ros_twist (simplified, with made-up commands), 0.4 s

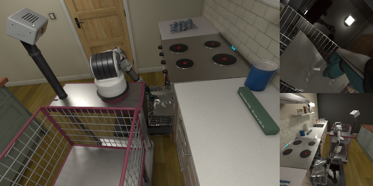R 753 -285 334, 20 -87 -46, -1 46 -89, 0, tips 14 40 125, 21 48 125, 3 48 126, -12 47 122. Camera -306 -392 1404, 72 18 -67, 13 -98 -13

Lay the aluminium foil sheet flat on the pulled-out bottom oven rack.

twist: {linear: {x: 0.003, y: -0.038, z: -0.065}, angular: {x: -0.07, y: -0.02, z: 0.01}}
gripper: {position: 0.000}
thumb: {thumb_x: 0.000, thumb_y: 0.000, thumb_z: 0.000}
index: {index_x: 0.000, index_y: 0.000, index_z: 0.000}
middle: {middle_x: 0.000, middle_y: 0.000, middle_z: 0.000}
ring: {ring_x: 0.000, ring_y: 0.000, ring_z: 0.000}
